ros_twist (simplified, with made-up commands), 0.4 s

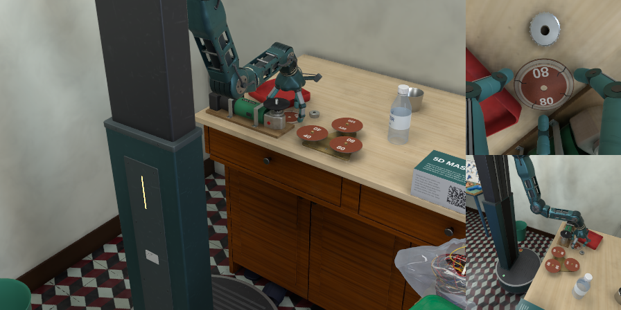R 530 6 21, 0 0 -100, -99 -13 0, 98, tips 0 -57 153, 50 29 153, -50 29 152. Base. Camera -1111 -1014 1014, 68 52 -51, 59 -80 -3

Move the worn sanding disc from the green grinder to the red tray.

twist: {linear: {x: 0.000, y: 0.001, z: -0.009}, angular: {x: 0.00, y: 0.00, z: 0.00}}
gripper: {position: 0.093}
thumb: {thumb_x: 0.000, thumb_y: 0.013, thumb_z: 0.000}
index: {index_x: -0.011, index_y: -0.006, index_z: 0.000}
middle: {middle_x: 0.011, middle_y: -0.006, middle_z: 0.000}
cmd_vel: {linear: {x: 0.000, y: 0.000}, angular: {z: 0.000}}
